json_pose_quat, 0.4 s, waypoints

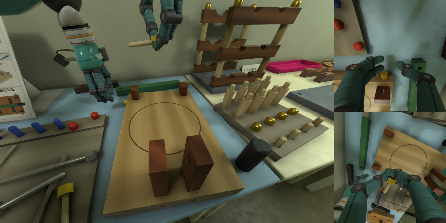R 458 19 211, 10 10 -99, -80 -58 -14, 2, tips 0 -12 145, 12 -3 142, -12 17 146. L 514 194 50, 1 -8 -100, 99 15 0, 26, tips 0 22 145, 12 -21 146, -12 -21 146. Base. Head 0 40. Camera 193 0 244, 77 0 -64, 0 -100 0
{"right": {"position": [0.458, 0.019, 0.211], "rotation": [0.067, -0.888, 0.454, -0.024], "gripper": 0.002, "thumb": [0.000, -0.012, 0.145], "index": [0.012, -0.003, 0.142], "middle": [-0.012, 0.017, 0.146]}, "left": {"position": [0.514, 0.194, 0.050], "rotation": [0.031, 0.652, 0.757, -0.027], "gripper": 0.026, "thumb": [0.000, 0.022, 0.145], "index": [0.012, -0.021, 0.146], "middle": [-0.012, -0.021, 0.146]}, "base": [0.000, 0.000, 0.000], "head": [0.001, 0.697]}

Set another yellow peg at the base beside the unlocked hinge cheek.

{"right": {"position": [0.512, -0.071, 0.179], "rotation": [0.067, -0.888, 0.455, -0.024], "gripper": 0.000, "thumb": [0.000, -0.002, 0.140], "index": [0.012, -0.005, 0.141], "middle": [-0.012, 0.000, 0.140]}, "left": {"position": [0.523, 0.178, 0.029], "rotation": [0.035, 0.651, 0.757, -0.025], "gripper": 0.027, "index": [0.012, -0.022, 0.146]}, "head": [0.002, 0.697]}
